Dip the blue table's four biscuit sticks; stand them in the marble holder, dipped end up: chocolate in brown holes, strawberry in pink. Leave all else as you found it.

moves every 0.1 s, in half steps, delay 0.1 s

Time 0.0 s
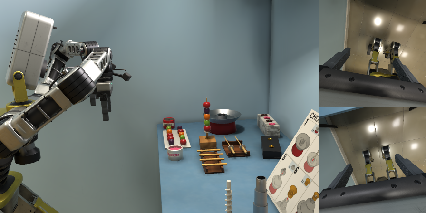C515 R446592572500600500508500400110e439549501 L425590621500600500508500400110e380541676

hold
R500498500 L500498500
R500490500e500490500 L500490500e500490500
R500478500e500478500 L500478500e500478500
R500468500e500466500 L500468500e500466500
R500460500e500460500 L500460500e500460500
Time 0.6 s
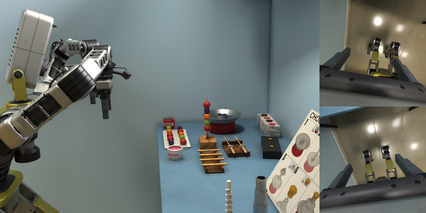C515 R446589572500600500508500400110e439545501 L425586621500600500508500400110e380537676

R500452500e500456502 L500452500e500456498
R500448500e498456502 L500448500e498456498
R500454500e498458502 L500454500e498458498
R500462500e500462500 L500462500e500460500
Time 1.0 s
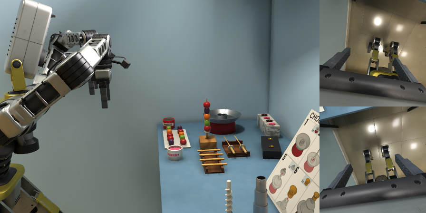C515 R446578572500600500508500400110e439535501 L425576621500600500508500400110e379528676

R500462500e502460500 L500464500e502460500
R500460500e500458500 L500460500e502458500
R500458500e500458500 L500458500e500458500
R500458500e500458500 L500456500e500458500
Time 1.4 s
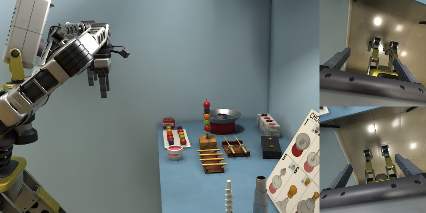C515 R446569572500600500508500400110e439526501 L425567621500600500508500400110e379519676

R500456500e500458500 L500456500e500458500
R500460500e500458500 L500460500e500458500
R500460500e500458500 L500460500e500458500
R500458500e500458500 L500458500e500458500
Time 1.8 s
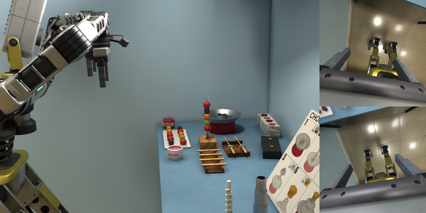C515 R446560572500600500508500400110e439517501 L425558621500600500508500400110e379510676

R500458500e500458500 L500458500e500458500
R500460500e500458500 L500460500e500458500
R500458500e500458500 L500458500e500458500
R500458500e500458500 L500458500e500458500
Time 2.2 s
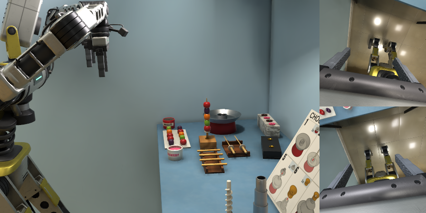C515 R446551572500600500508500400110e439508501 L425549621500600500508500400110e379501676

R500458500e500458500 L500458500e500458500
R500460500e500458500 L500460500e500458500
R500460500e500460500 L500460500e500460500
R500466500e502462498 L500466500e502462502
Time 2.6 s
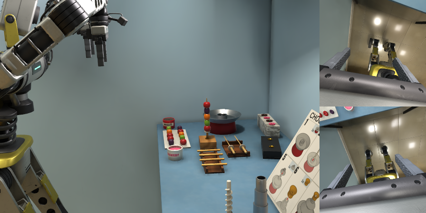C515 R446542572500600500508500400110e439499501 L425540621500600500508500400110e379492676

R500476500e502468498 L500476500e502466502
R500488500e502480498 L500488500e502480502
hold
R500498500 L500498500
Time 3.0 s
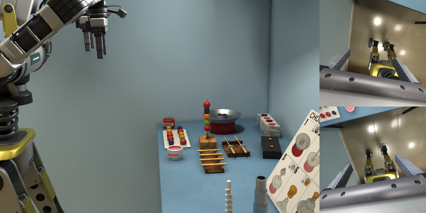C515 R446538572500600500508500400110e439494501 L425536621500600500508500400110e380487676

hold
hold
hold
B502500501
B510500506
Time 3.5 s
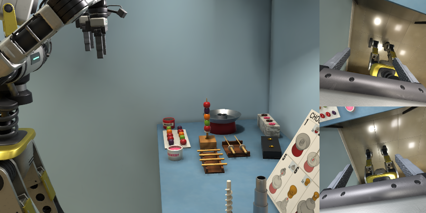C515 R446538572500600500508500400110e439495501 L425535621500600500508500400110e380487676

B522500514
B535501522
B546501528
B554502533
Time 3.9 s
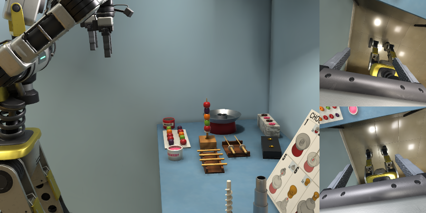C515 R456537577500600500513500401110e456494508 L433535625500600500513500401110e387487679

B560502537
L500500502 B563502540
R502500502 B565502541
B563503540
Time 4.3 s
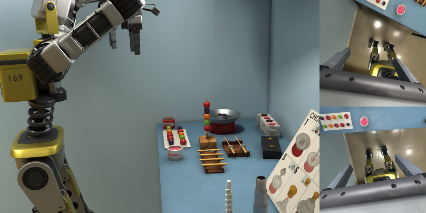C515 R480538592500600500524500403110e489494523 L452535636500600500524500403110e400487685

B559502537
B553502533
B544501528
B534501521
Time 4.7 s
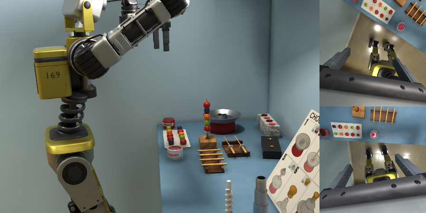C515 R501538608500600500535500406110e516495540 L469535649500600500534500406110e410487692

B522500514
R496498497 L498498498 B510500507
B502500499
B499500490
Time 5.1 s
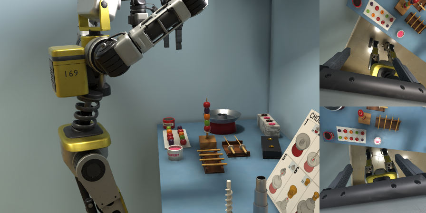C515 R508538614500600500538500407110e523495544 L474535654500600500538500407110e414487693

B499500483
B500500476
B501500468
R500500498 B501500461
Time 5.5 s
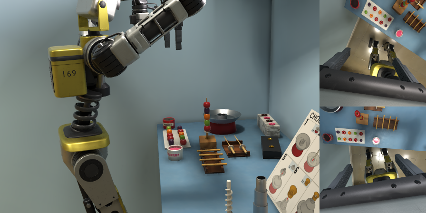C515 R509537609500600500532500405110e520494537 L477535651500600500532500405110e421487694

B501500454
L500500498 B500500448
B500500442
L500500498 B500500437
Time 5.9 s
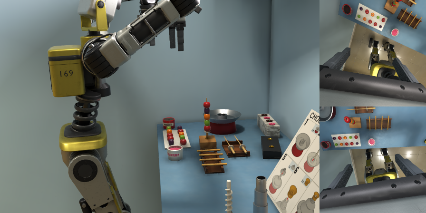C515 R513538597500600500518500402110e512495524 L487535643500600500518500402110e439487694

B500500432
B500500428
B500500425
B500500421
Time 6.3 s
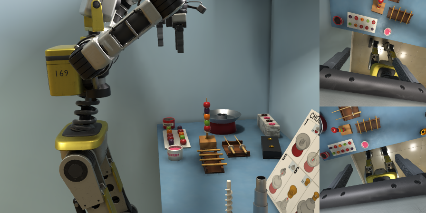C515 R514537579500600500498500400110e498495507 L499535630500600500498500400110e463487689

R500500498 B500500419
B500500417
B500500416
L500500500 B500500416
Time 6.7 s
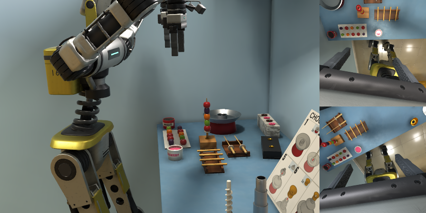C515 R511538558500600500473500404110e477495492 L509535611500600500473500404110e489487677

B500500417
B500500418
B500500420
B500500422
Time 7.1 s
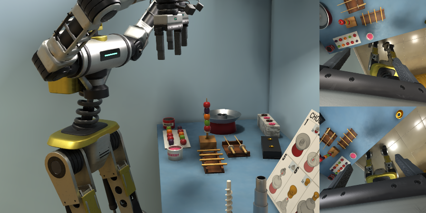C515 R503538538500600500450500413110e454495483 L514535590500600500450500413110e510487659

B500500425
B500500429
B500500434
R500500502 B500500439
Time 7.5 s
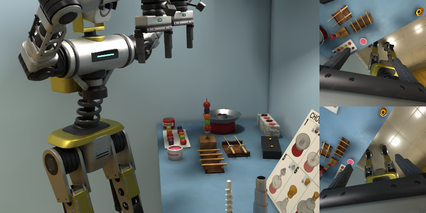C515 R491538523500600500432500427110e432495480 L513535571500600500432500427110e525487640

B500500445
B500500451
B500500457
B500500464
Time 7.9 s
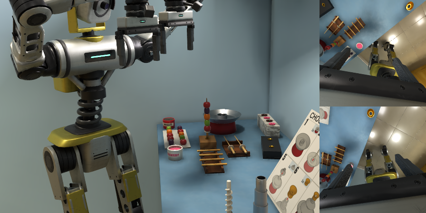C515 R481538514500600500421500438110e417495481 L511535557500600500421500439110e533487624

R502500500 B500500471
L502500502 B500500479
B500500486
hold
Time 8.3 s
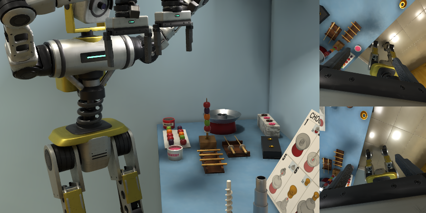C515 R476538510500600500417500445110e410495482 L509535551500600500416500445110e536487617

hold
hold
hold
hold
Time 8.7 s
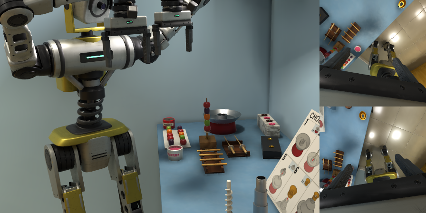C515 R475538510500600500416500445110e410495482 L509535551500600500416500445110e536487617

L505508505500490500460
L511518510500476502460
L518528513501456504460
L522538516501440506460
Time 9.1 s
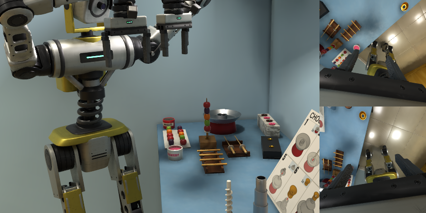C515 R475538510500600500416500445110e410495482 L511539553499600500427499431059e537489620

L521546518503432507460
L523550520503428507486
L523552520503428507500
L523552520505428507500
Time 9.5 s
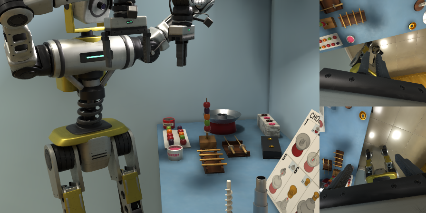C515 R475538510500600500416500445110e410495482 L516550557493600500472498404017e539495626

L523552518507428507500
L523552518507426507500
L523554520509426506500
L523554520509428506500
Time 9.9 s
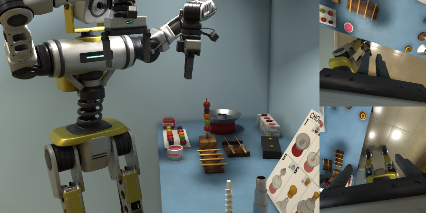C515 R475538510500600500416500445110e410495482 L521561561488599500526503404017e541503631

L523554518509428506500
L525554518511428506500e511548522
L525556520513428506500e509548522
L523556520513428506500e503538521
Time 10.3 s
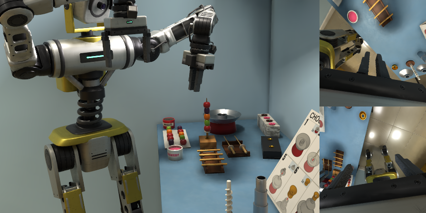C515 R475538510500600500416500445110e410495482 L526573565482598500572513431017e544513636

L521554518513428506500e497520518
L523554518515430507500e494502511
L523554520517430507500e493488505
L523554520517428505500
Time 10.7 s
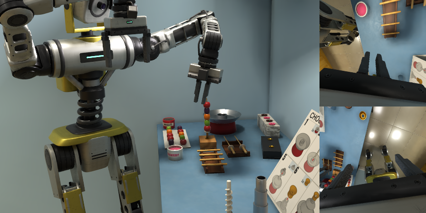C515 R475538510500600500416500445110e410495482 L531585569477597500595523479017e543514639

L523554520517428505500
L523556518519430507500
L525556518519430507500
L523556518519430505500
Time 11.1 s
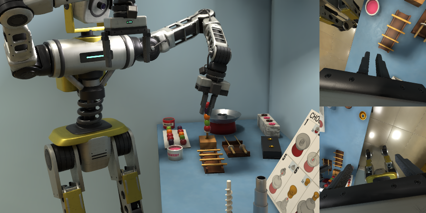C515 R475538510500600500416500445110e410495482 L536597573472596500590527534017e543514638

L523556520521432506500
L521556520523432506500
L523556518523432506500
L521558518523432506500
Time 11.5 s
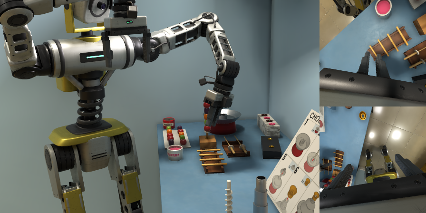C515 R475538510500600500416500445110e410495482 L541610577467594500560521577017e546519636

L521558518525432506500
L522556516525434506500
L520552513523442506500
L514546513519452505500
